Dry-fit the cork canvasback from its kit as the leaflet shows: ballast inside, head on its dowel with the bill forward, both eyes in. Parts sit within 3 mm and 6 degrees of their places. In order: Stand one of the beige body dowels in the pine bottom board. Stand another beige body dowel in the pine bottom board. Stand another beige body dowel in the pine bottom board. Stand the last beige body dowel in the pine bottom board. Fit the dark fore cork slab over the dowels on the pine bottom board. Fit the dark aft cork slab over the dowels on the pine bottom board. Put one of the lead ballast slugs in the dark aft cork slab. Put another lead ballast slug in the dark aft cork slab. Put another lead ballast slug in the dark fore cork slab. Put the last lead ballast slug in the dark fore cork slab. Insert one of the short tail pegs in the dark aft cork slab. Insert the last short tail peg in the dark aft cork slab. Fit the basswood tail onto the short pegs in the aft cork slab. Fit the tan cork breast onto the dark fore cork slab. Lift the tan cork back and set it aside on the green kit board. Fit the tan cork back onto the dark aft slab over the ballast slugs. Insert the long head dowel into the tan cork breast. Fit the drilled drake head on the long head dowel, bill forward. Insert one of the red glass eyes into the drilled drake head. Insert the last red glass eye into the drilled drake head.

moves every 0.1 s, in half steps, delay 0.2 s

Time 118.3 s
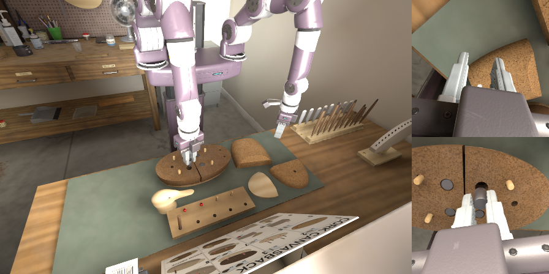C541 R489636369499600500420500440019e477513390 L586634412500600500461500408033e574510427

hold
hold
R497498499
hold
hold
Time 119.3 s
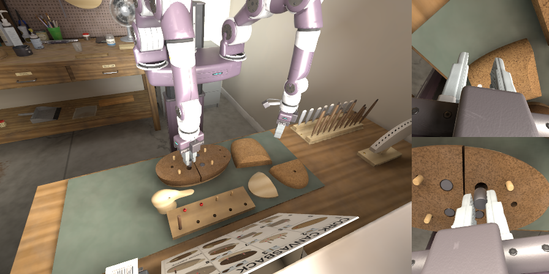C541 R489638369499600500421499439019e478515389 L586634412500600500461500408033e574510427

R500516500
R498518501
R498520501
R498520501
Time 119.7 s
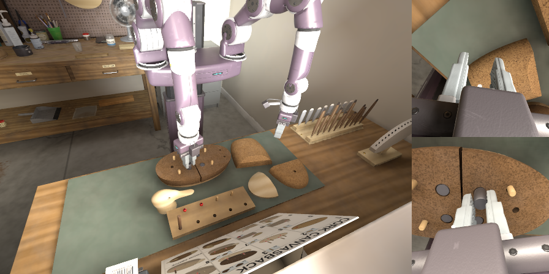C541 R489642369499600500421499439019e478519387 L586634412500600500461500408033e574510427

R499512503
hold
hold
hold
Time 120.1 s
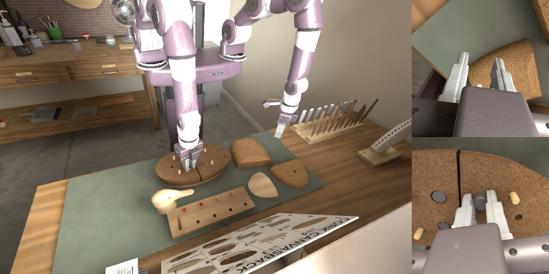C541 R489646369499600500421499439019e479521387 L586634412500600500461500408033e574510427

R498500501499500498514
hold
R496498502500500500500
hold
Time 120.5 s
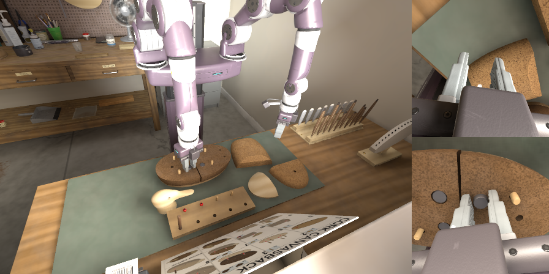C541 R489646369500600500421500439033e479521386 L586634412500600500461500408033e574510427

hold
hold
R513484486
R528472469
R546476450
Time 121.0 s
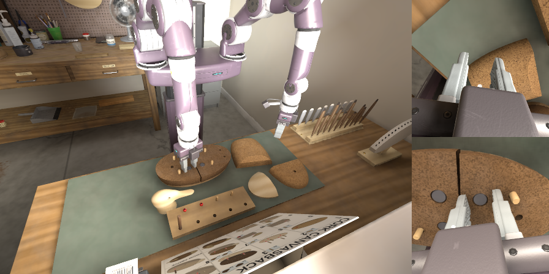C541 R489645369499600500420500439033e479521387 L586634412500600500461500408033e574510427

R556488440
R563492432
R564492433499500498500
R560492435
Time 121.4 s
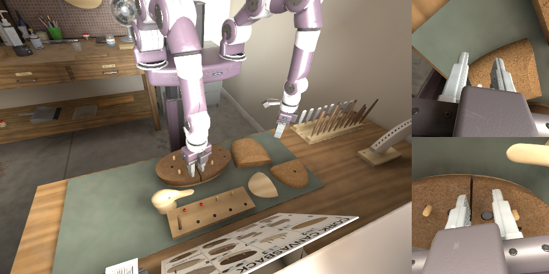C541 R499641357499600500420500439033e483523385 L586634412500600500461500408033e574510427

R553494442
R542494452
R532494467
R517496482
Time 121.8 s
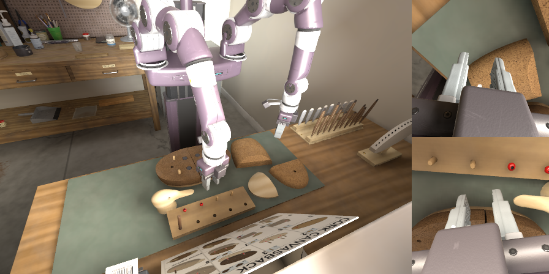C541 R512640344499600500421500439033e487532383 L586634412500600500461500408033e574510427

R504498495499500498500
hold
hold
R498518501
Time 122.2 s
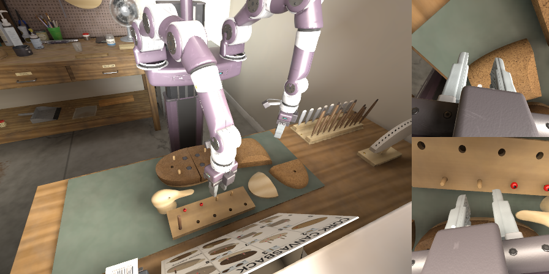C541 R516640341500600500421500439033e487534382 L586634412500600500461500408033e574510427

R500538500
R500546500
R500540500
R498534501
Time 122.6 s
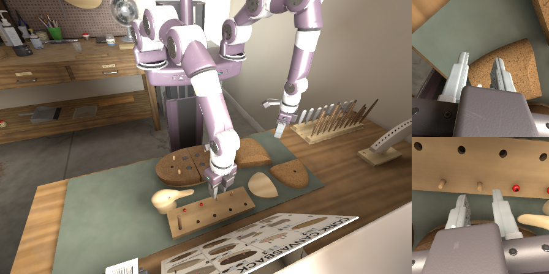C541 R516645340500600500421500439033e488540381 L586634412500600500461500408033e574510427

R498526501
R498514501
hold
hold
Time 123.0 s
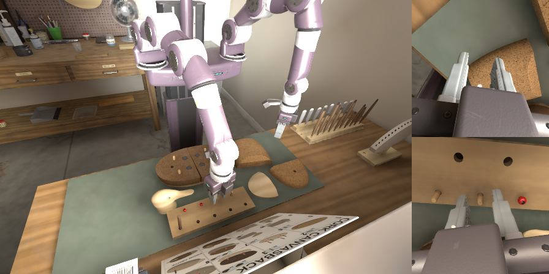C541 R516652340500600500421500439033e488546381 L586634412500600500461500408033e574510427

R499498503499500498467
hold
R496498502
hold
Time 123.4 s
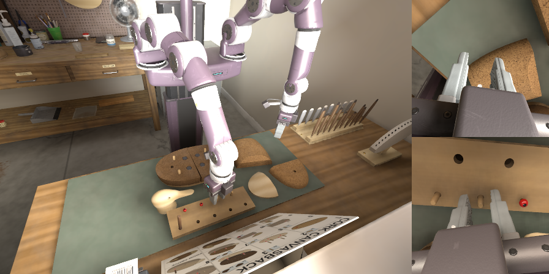C541 R516653340501600500421501439006e488545381 L586634412500600500461500408033e574510427

hold
hold
R498476505
R500456513
R508452544501494502500
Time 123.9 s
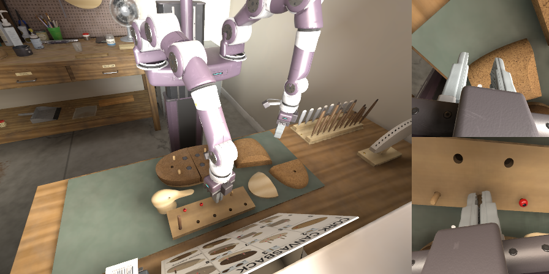C541 R516652340501600500421501439007e488544381 L586634412500600500461500408033e574510427

R513458575501488502500
R517462593501484502500
R520464603501482502500
R519468606503482501500
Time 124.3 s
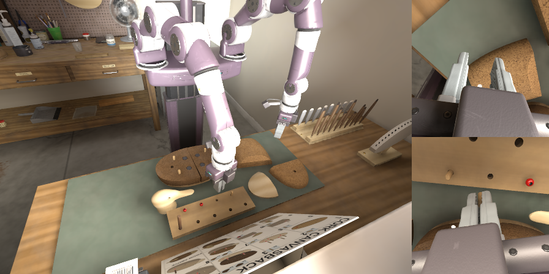C541 R518643351500600499424500435007e491529388 L586634412500600500461500408033e574510427

R519470606503484501500
R520474603503484501500
R518480595503484501500
R512498569502488499500
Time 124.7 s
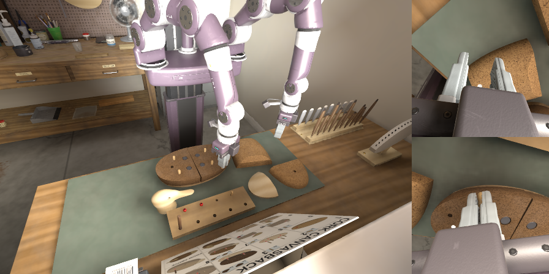C541 R522637373500600499433499426007e497518400 L586634412500600500461500408033e574510427

R506516540502494499500
R501516518
R498506505500498500500
hold
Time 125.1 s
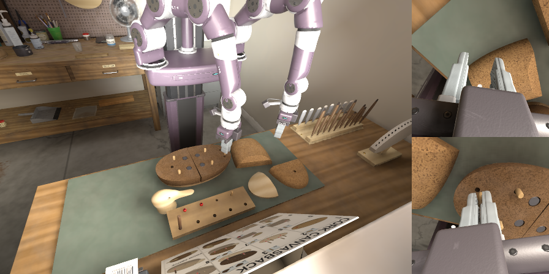C541 R525637386499600500438500421007e500518404 L586634412500600500461500408033e574510427

hold
hold
hold
R499506503
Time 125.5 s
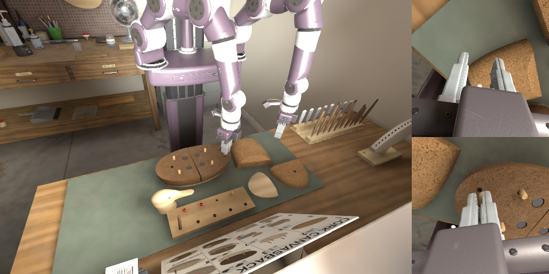C541 R525638386499600500439500421007e500518405 L586634412500600500461500408033e574510427

R499516503
R499518503
R498514501
R496514502
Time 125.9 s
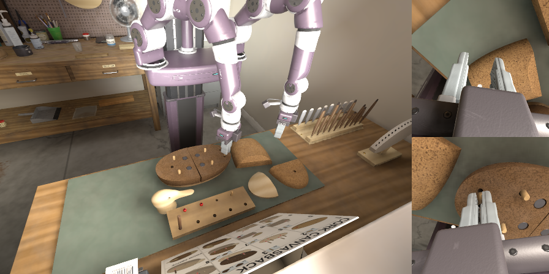C541 R525640386499600500439499421007e501520404 L586634412500600500461500408033e574510427

R498516501
R498518501
R498518501
R498510501
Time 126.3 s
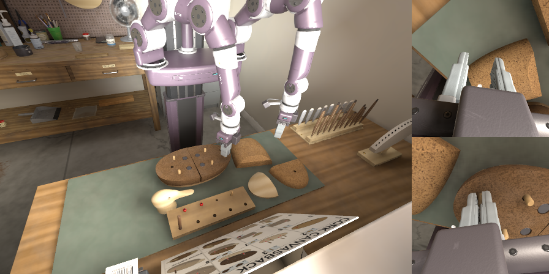C541 R525644386499600500439499421007e502523404 L586634412500600500461500408033e574510427

hold
hold
R498498501500500500514
hold
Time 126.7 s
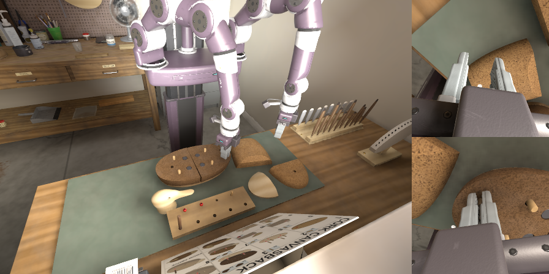C541 R525646386499600500439499421007e502525403 L586634412500600500461500408033e574510427

hold
hold
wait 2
R498476496
R499456485499502498500
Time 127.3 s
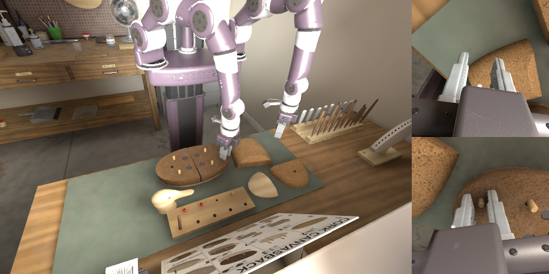C541 R525646386499600500439499421021e502525403 L586634412500600500461500408033e574510427

R504464452499508498500
R507484421500516500511
R510498401500518500500
R511500394500520500500
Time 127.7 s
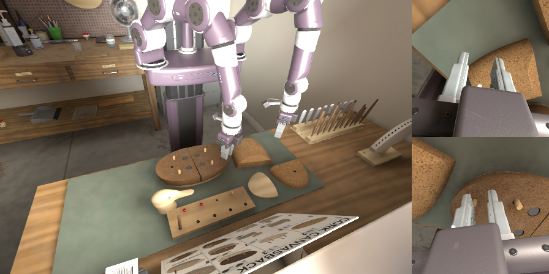C541 R526640379500600500436500423021e500521402 L586634412500600500461500408033e574510427

R510500397500518500500
R508500402499518498500
R507500421499516498500
R505500443497512499500
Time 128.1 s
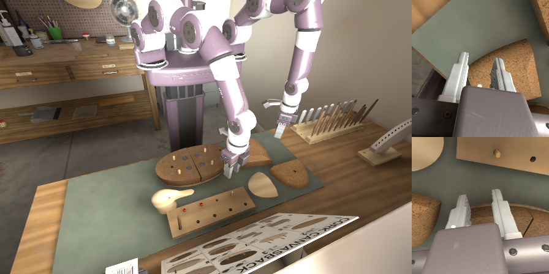C541 R529640355500600501425500434032e496532390 L586634412500600500461500408033e574510427

R502500470
R500498491
hold
hold
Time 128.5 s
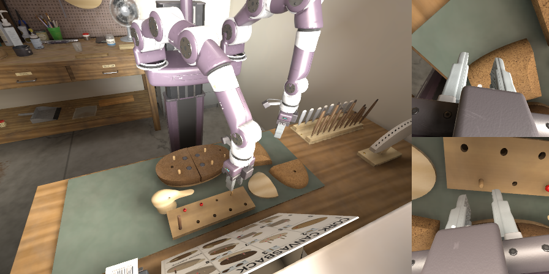C541 R530640346500600500421500438032e495537387 L586634412500600500461500408033e574510427

R498518501
R497538499499502498500
R497546499
R497542499
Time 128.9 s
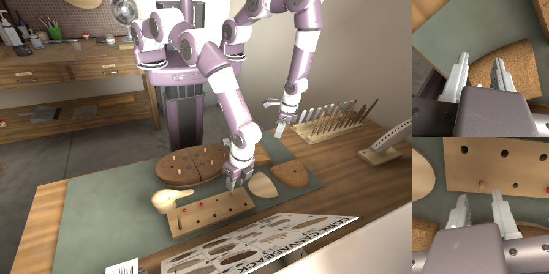C541 R530644346500600500421500439032e495541386 L586634412500600500461500408033e574510427

R498534501
R496524502
R498512501
R498502501
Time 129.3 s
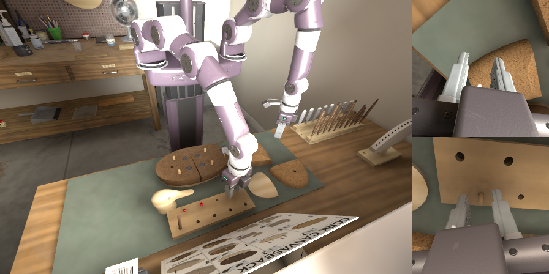C541 R530652346500600500421500439032e496548386 L586634412500600500461500408033e574510427

hold
R496498502500500500468
hold
R498498501
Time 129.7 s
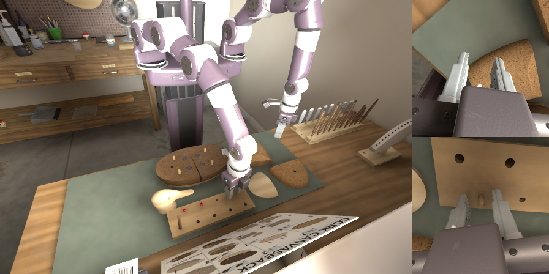C541 R530652346500600500421500439017e496549386 L586634412500600500461500408033e574510427

hold
hold
hold
R497480504
R496462509
